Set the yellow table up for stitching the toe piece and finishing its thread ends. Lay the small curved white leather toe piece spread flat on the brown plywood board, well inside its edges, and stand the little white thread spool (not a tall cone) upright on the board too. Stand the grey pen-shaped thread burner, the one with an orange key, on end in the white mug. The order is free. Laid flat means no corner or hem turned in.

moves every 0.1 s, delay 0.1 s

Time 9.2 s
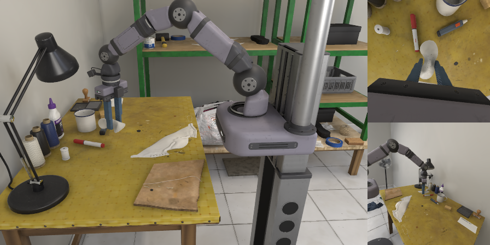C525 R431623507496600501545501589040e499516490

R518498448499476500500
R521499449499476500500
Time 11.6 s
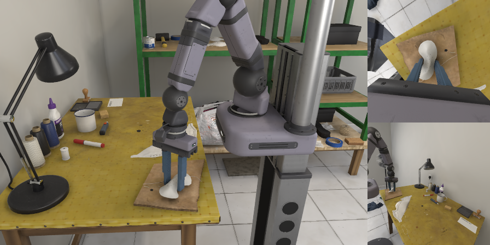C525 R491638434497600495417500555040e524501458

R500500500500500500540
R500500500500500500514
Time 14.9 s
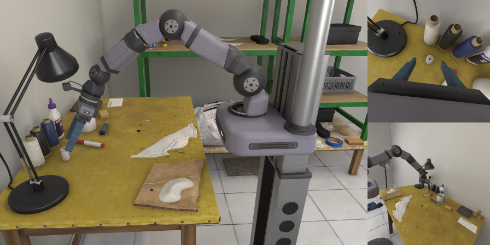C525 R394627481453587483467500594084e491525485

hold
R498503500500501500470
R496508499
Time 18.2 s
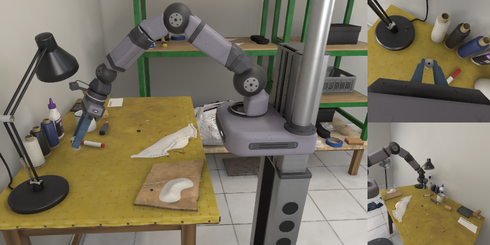C525 R402625478455587478456500590027e495519485

R540500483499479500500
R544500481499477499500
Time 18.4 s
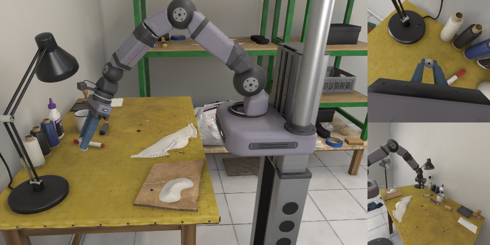C525 R410625474458587472444499583027e498516485

R546500480500476499500
R548500479500475500500
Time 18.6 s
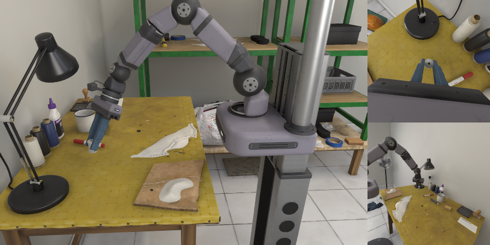C525 R420625470464586465431500572027e501513485

R549500479500474500500
R550499480500474500500
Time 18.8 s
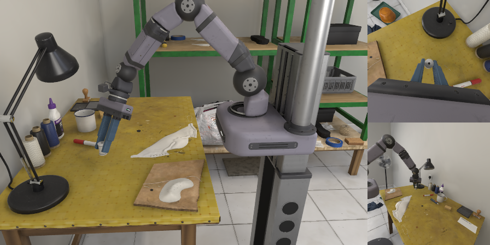C525 R430625465471586459419500558027e505510485

R550500480500474499500
R550500480500474499500
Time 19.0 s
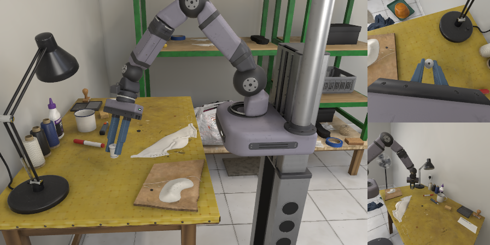C525 R441625461479586454409499541027e507508485

R550500481500474499500
R549500481500475500500
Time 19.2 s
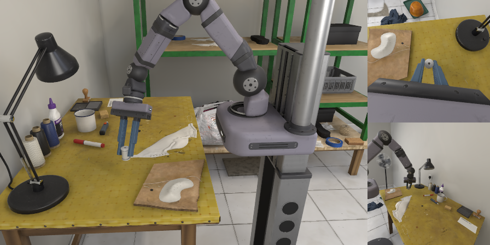C525 R453625457489587451403500522027e510506484

R549501482500476500500
R545505484500479499500
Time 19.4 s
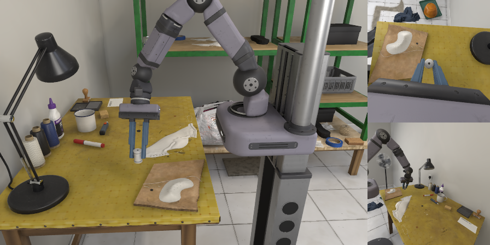C525 R464625452498587450400499503027e512504482

R539509486500484499500
R530514489500489499500
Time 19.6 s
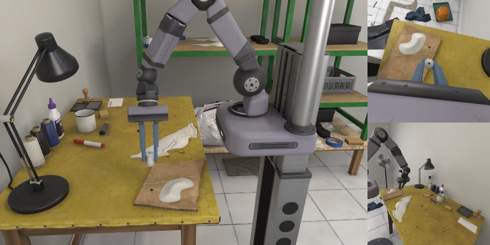C525 R474626449506587451401500487027e514503480

R521517493500494500500
R512517497
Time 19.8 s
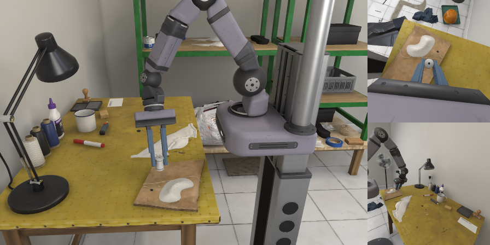C525 R481629446511587451403500478027e514503479

R506514498
R502509499
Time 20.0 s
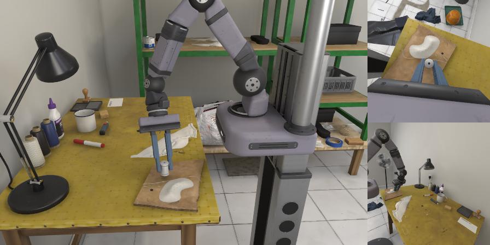C525 R484633445512587452403500476027e512504478

R500504500
hold
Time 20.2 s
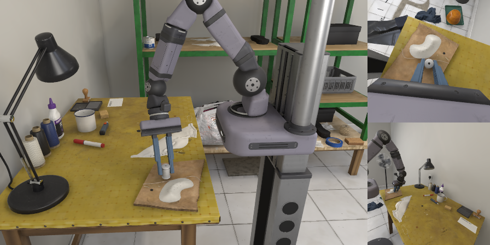C525 R484635445512587451403500476027e510505478

hold
R500500500500500500519
